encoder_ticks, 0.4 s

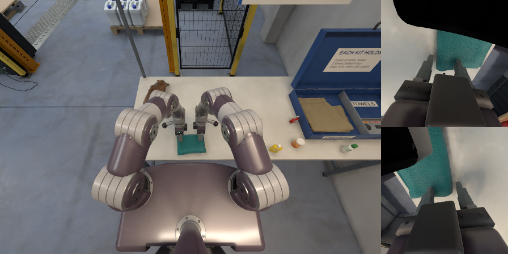R joints -17 72 28 60 5 31 -78, 429 -65 838, -19 -1 -98, 98 0 -19, 57. L joints -17 67 39 53 6 30 -79, 421 65 835, -18 0 -98, -98 1 18, 55. Torso joints 890. Base. Head 0 62. Camera 8 0 1746, 47 0 -88, 0 -100 0
1853,2868,2366,2727,2108,2401,1164,57,1852,2814,2490,2654,2116,2392,1154,55,890,0,0,2048,2047,2754

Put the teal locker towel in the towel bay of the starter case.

1853,2907,2357,2697,2108,2398,1164,57,1852,2849,2480,2630,2116,2389,1153,55,890,0,0,2048,2047,2754
